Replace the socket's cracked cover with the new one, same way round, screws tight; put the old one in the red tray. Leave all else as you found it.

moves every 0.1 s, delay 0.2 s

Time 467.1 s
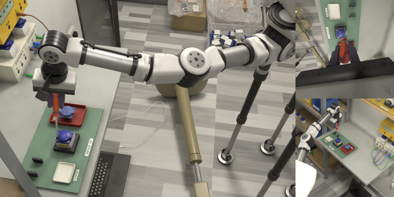C552 R432707406483599495402484508022e529674415

R499508499490558497500
R498508498490557497500
R498508499491554498500
R498508499494536499500
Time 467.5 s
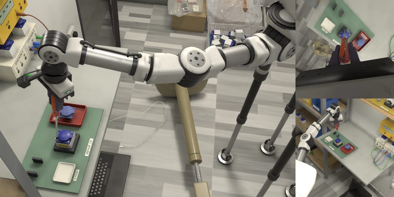C552 R432707406484599495438494578022e529674415

hold
hold
hold
R498503500
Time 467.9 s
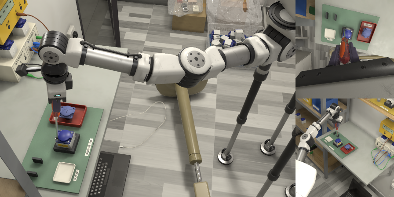C552 R432707406484599495474501597022e529674415

R499500500
R500497500500501500500e500494500
R501494500500497500500
R501495500504478501500
R500498501508458502500
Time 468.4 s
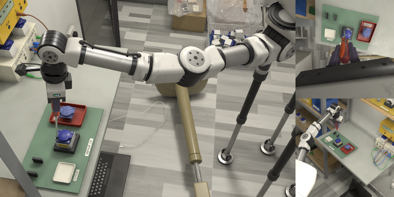C552 R432706406484599495473501596022e529672415

R499500501509446502500
R499500501509444502500
R500500501510444502500e498498501
R500500500510444502500
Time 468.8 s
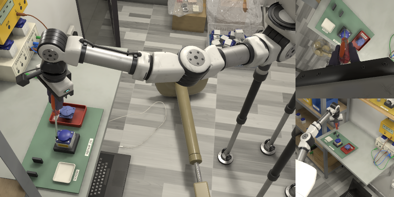C552 R432705406484599495419490558022e528673415

R500499499510444502500
R499499500510444502500
R499500500510444501500
R499500501510444501500
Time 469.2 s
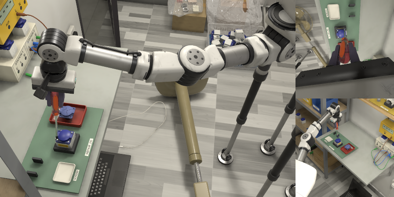C552 R432705406484599495403483481022e528673416

R500500500509443501500e501498502
R500500499509443502500
R500499499510444502500
R500500500510444502500
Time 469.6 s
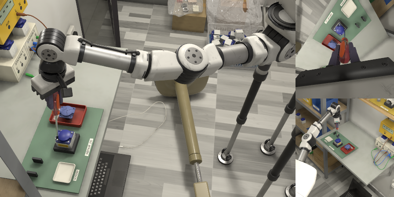C552 R432705406485599495440487421022e528673417

R500500500510444502500
R500500499509444502500
R501500498510444502500e500499498
R501500499510443502500
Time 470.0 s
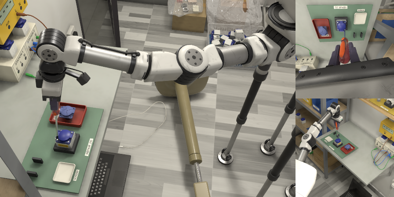C552 R432705406484599495525499403022e527674417

R501499499510443502500
R500499500510444502500
R500500500510444502500
R501500500510444502500e501501497
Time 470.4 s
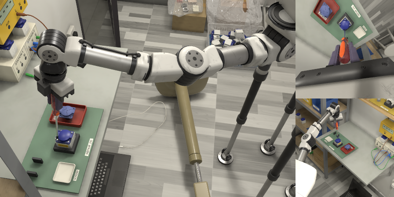C552 R432705405484599495587512452022e528674416

R502500500510444502500
R502500500509447502500
R501501500506466501500
R500500500502486500500
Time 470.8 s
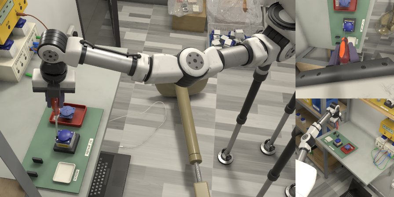C552 R433705405484599495594517529022e528675415

hold
hold
R500500499
hold
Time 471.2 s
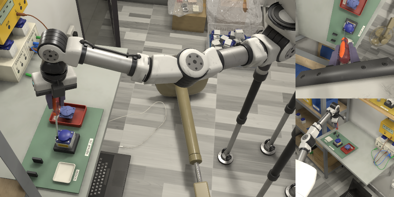C552 R433705405484599495590517541022e528675416

R499501499
R499501500
R499504500
R499506500
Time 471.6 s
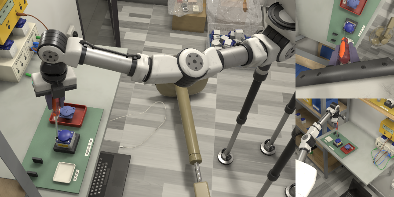C552 R432706405484599495590517541022e528675416

R499508499
R499509499500503500500
R498510500497522499500
R497510500493543498500
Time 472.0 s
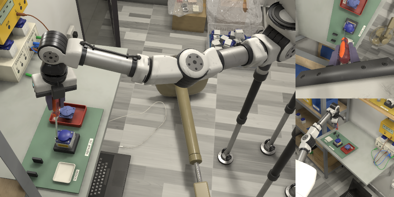C552 R432707405484598495590517539022e528676415

R497508500491554497500e501498502
R497508500490557497500e501498501
R498508500490558498500
R498508500490558498500
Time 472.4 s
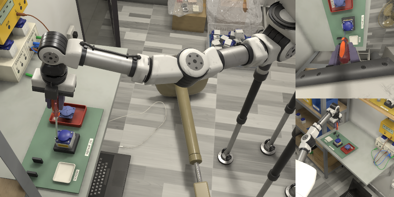C552 R432707405484599495597515483022e528676416

R498508500490557497500
R498508500490557497500
R498508500490558497500
R499509500490558497500e500499499
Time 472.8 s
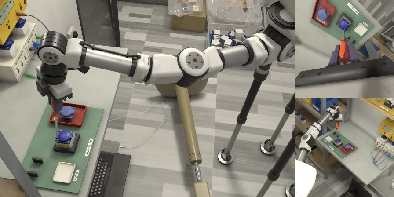C552 R432707405484599495555505417022e528675416

R499509500490558497500
R499509500490557497500
R499509500490557497500
R499509499490558497500
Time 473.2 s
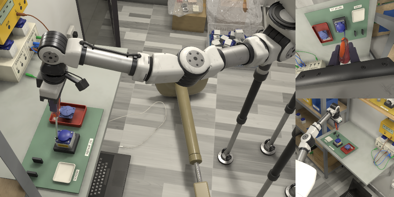C552 R432707406483598495478491403022e528674416

R499508499490558497500
R499508499490557497500e500500500
R499509499489557497500e502500498
R499509498490558497500e502501499
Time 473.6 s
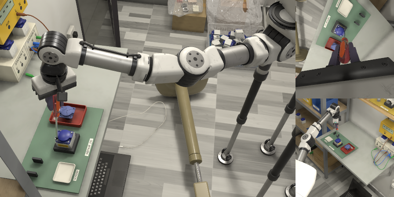C552 R432707406484599495410483459022e528674416

R499508498490558497500e500502500
R498508498490558497500e501502500
R498508499489557498500e502502497
R498508499489557498500
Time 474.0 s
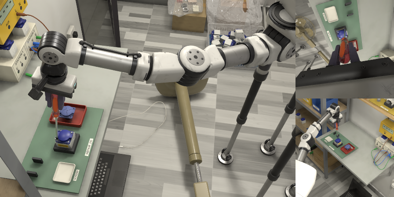C552 R432707406484599496405486529022e528673415

R498508498490558498500
R498508498491554498500
R498508499494535499500
R498508499497515500500
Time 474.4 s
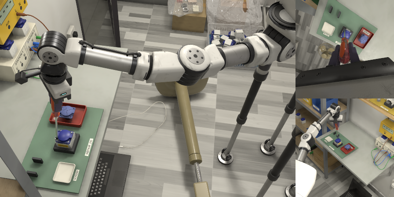C552 R432707406484599495455497589022e528673416

hold
hold
R498504499
R499500499
R499497499
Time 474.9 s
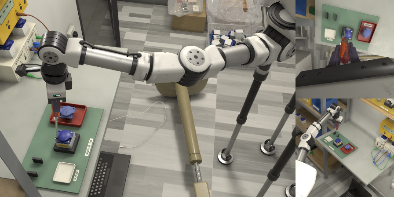C552 R432707406484599495475501597022e528673415

R500495500500497500500
R500495500503478501500
R500498501507457502500
R500500501509446502500e501499499
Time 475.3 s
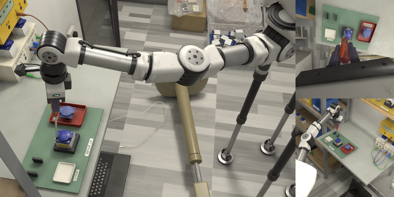C552 R432706406485599495471500596022e528672416

R500500501510444502500
R500499500510444502500
R499500500510444502500
R499500501509444502500
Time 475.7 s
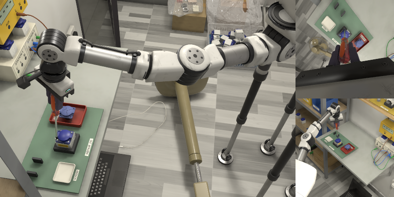C552 R432706406484599495413489549022e528673416

R499500501509444502500e499498502
R500500500510444502500
R500499499510444502500
R500500499510444502500
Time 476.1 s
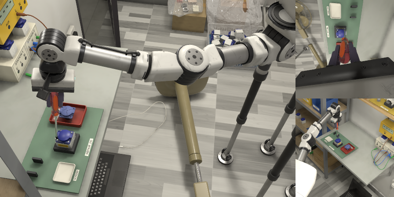C552 R432706406484599495406483471022e528673417

R499500500510444502500
R500500500510443502500
R500500499510443501500e501498503
R500500499510444501500
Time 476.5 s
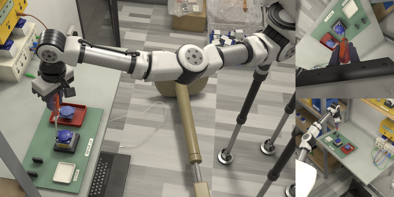C552 R431706406484599495457489411022e527674417

R500499499510444502500
R501500499509444502500
R501500499509444502500
R501500499510444502500
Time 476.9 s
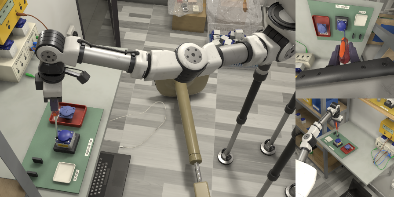C552 R431706405484599495535501406022e527674417

R501499500510443502500e501499498
R501500499510443502500
R501499500510444502500
R501500500510444502500
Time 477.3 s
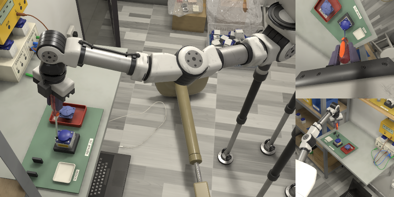C552 R432706405484599495587512452022e527674417

R500500500509447502500
R500500500506466501500
R500500500502486500500
hold
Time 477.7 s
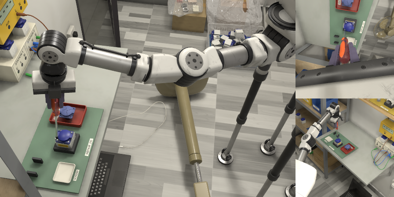C552 R432706405484599495592517536022e528675416

hold
R501500500
R501502500
R501504500
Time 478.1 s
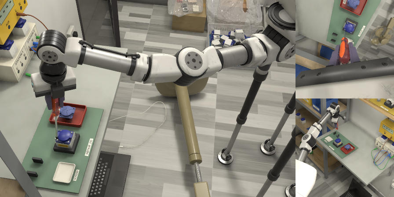C552 R432706405484599495590516541022e527675417

R499506500e503501496
R499508500e503500496
R498510499500504500500e501504498
R497511499497522499500e501507500
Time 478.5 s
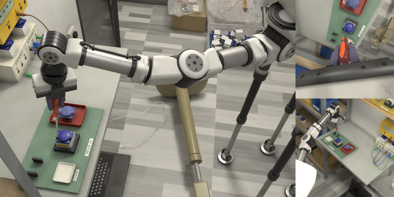C552 R432707405484599495590517541022e528675415

R496510499493543498500e499504502
R496511500491554498500e499502500
R496511500491557498500e500502500
R497511500491557498500e499503499
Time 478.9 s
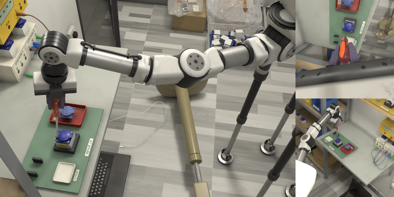C552 R432707405484599495599516502022e528675415

R497511500490557498500e499503499
R497511500490558497500e500503500
R497511500490558497500e499503500
R497511500491557497500e500503500
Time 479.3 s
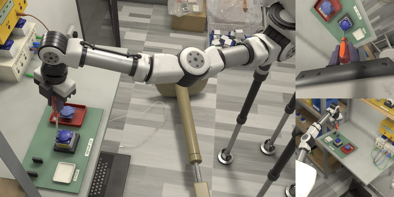C552 R432707405484599495570508429022e528675416

R498511500491557497500e501504500
R497511500491557497500e501503500
R497511500490557497500e501503500
R498511500490557497500e501504499
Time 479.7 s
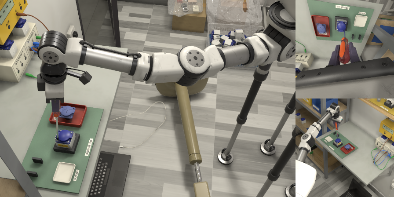C552 R432707405484599495498495400022e528674416

R498511500491558498500e501505497
R498509499491557498500e501503496
R498507500491557498500e501502497
R498507500491557498500e502502497
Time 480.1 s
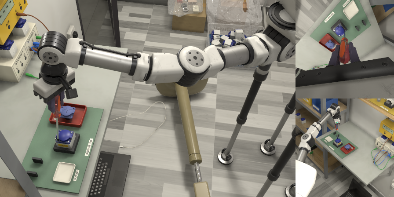C552 R432708405485599494426485434022e528674415

R498507500491557498500
R498507500491557498500
R498507500491557498500
R498507500491557498500
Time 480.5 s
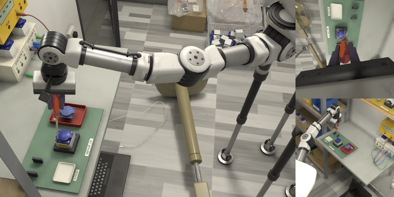C552 R432708405484599494401484499022e529674415

R498507500492557498500
R498507500492558497500e501500500
R498507500492554498500e499499499
R498507501495535498500e501501500
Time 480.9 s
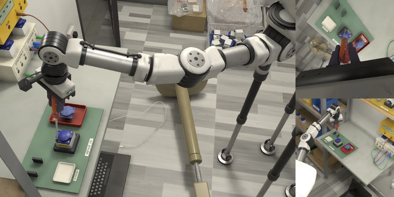C552 R432708405484599494438495578022e529674415

R498507501499514499500
hold
hold
R499503501
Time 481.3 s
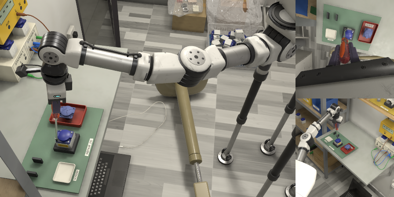C552 R432708405484599493474502597022e529673415

R500499501
R500496501
R501494502502497500500
R501494502505479501500
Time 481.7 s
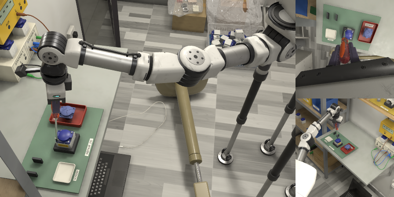C552 R432708405484599494474502597022e529673415

R501497501508458502500
R500500500509446502500
R499500500509444502500
R499500501509444502500e499498502
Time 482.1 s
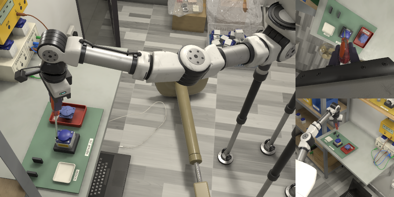C552 R432706406484599495440494579022e529672415

R500500501510444502500
R500500500510444502500
R499500499510444502500
R499500500510444501500
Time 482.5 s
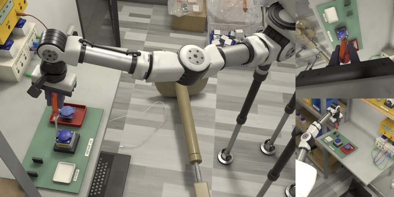C552 R432706406484599495401484501022e528673416

R499500500510443501500e500498504
R500500500509443502500
R500499499509444502500
R500500499510444502500
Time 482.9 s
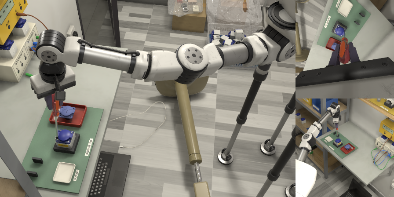C552 R432706406484599495433486428022e528673417

R500500500510444502500
R500500500510444502500
R500499499510444502500e500498501
R501500499510443501500
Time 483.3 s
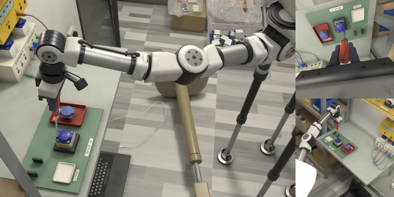C552 R432706406484599495496494400022e528674417

R501499499510443501500
R501500500510444502500
R501500499509444502500
R501500499509444502500e502500496
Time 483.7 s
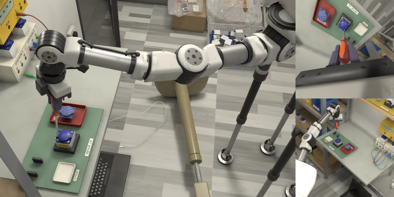C552 R432706405484599496576509435022e527674417

R501500500510444502500
R501499500510444502500
R501500500509447502500
R500500500506466501500
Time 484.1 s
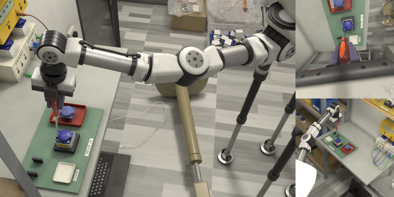C552 R432706405484599496598516511022e528674416

R500500500502486501500
hold
hold
R500501500
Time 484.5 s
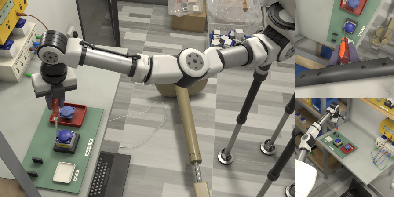C552 R432706405484599495590517541022e528675415

R500502500
R499504500
R499506500
R499508500
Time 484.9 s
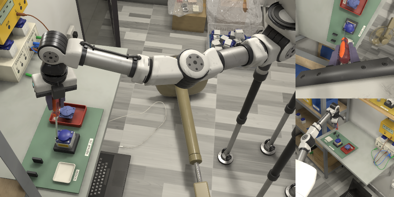C552 R432707405484599495590517541022e528676415

R498510500500503499500
R497511499497522498500
R497511500493543497500
R498509500491554498500e500500498
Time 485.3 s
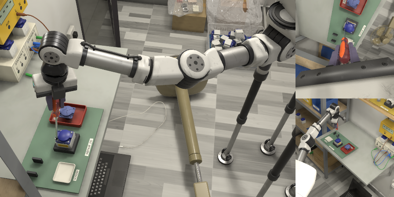C552 R432707405484599495594517530022e528676415

R498509500490557498500e500499498
R497509500490558497500
R497509500490558497500
R498509500490558497500
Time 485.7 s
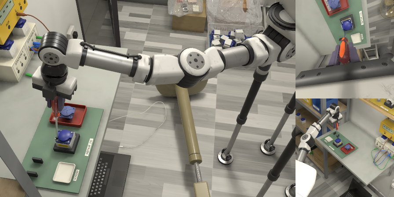C552 R432707405483598495592514463022e528675415

R498509500490558497500
R498510500490558497500e500501499
R498510500490557497500e502500498
R499510500490557497500
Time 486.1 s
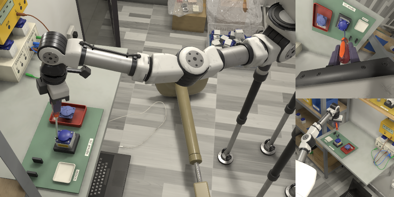C552 R432707405484599495527500404022e528675416

R499510500490558497500
R499509499490558497500
R499509499490558497500
R499509499490557497500
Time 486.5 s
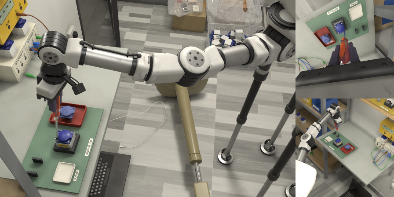C552 R432707406483598495459489410022e528674415

R499509499489557497500e500501499
R499510499489558497500e501500498
R499509498489558497500e501501498
R498509498490558497500e501502500
